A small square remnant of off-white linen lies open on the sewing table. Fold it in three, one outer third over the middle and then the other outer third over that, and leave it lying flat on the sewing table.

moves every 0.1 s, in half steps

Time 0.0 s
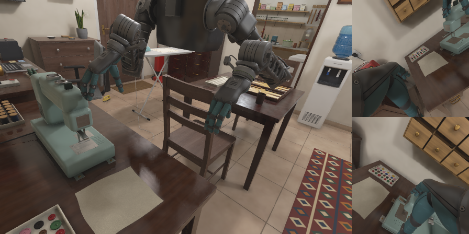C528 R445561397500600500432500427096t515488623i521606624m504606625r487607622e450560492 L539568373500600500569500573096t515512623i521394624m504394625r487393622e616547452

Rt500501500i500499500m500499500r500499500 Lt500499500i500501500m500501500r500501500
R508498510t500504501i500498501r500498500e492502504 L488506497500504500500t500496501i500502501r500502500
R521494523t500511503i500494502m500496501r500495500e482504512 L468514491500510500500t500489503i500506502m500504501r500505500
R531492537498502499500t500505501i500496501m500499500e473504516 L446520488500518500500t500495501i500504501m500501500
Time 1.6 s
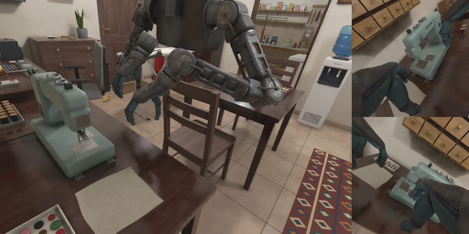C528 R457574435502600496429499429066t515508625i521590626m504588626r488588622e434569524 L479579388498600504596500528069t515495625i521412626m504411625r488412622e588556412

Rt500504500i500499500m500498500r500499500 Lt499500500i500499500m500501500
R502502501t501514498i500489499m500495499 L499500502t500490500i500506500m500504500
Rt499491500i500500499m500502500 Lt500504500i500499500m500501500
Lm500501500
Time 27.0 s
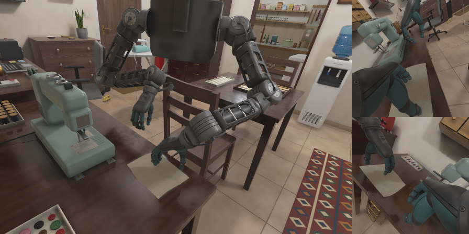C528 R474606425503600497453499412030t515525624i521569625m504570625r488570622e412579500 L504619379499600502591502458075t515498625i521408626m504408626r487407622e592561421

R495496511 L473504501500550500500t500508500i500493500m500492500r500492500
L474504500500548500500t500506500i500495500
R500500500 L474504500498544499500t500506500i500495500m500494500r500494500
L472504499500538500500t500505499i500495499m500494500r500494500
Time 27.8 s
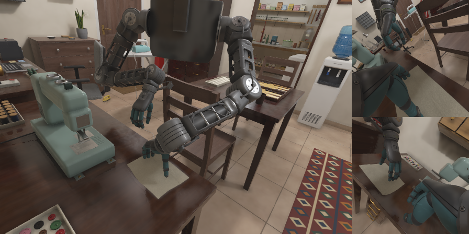C528 R474606427503600497453499412030t515525624i521569625m504570625r488570622e411579501 L493621379499600501555502416096t515511623i521395624m504396626r487395622e568556413

L496518499500504500500
L498528499
L500528500
L499520502
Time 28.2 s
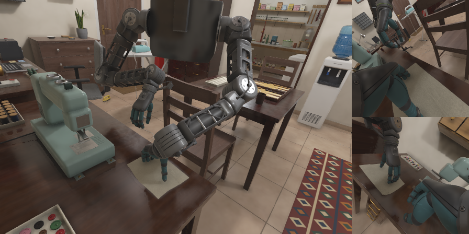C528 R474606427503600497453499412030t515525624i521569625m504570625r488570622e411579501 L493626379499600501553502415096t515512623i521395624m504396626r487395622e565557414

L500514500
L501510498m500499500
L502510501
hold
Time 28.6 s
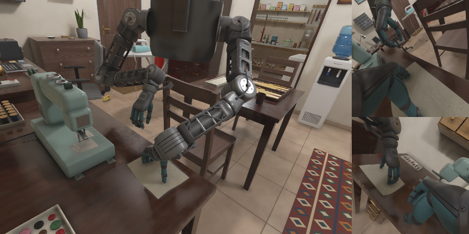C528 R474606426503600497453499412030t515525624i521569625m504570625r488570622e411579501 L493627379498600502553503415096t515512623i521395624m504394625r487395622e564557414

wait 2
Lt501499500
hold
R499500504 Lm499501501
hold
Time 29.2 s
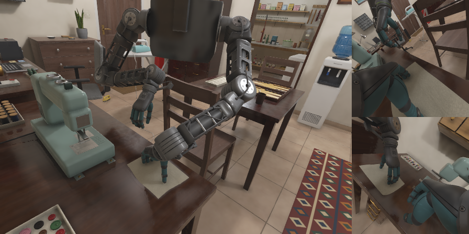C528 R474606427503600497453499412030t515525624i521569625m504570625r488570622e411579501 L493627379498600502553503415096t515511623i521395624m504394625r487395622e564557414

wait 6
Lm498501501
hold
hold
hold
Lt500500499
Lt500499499
Lt500498500
Lt500500501
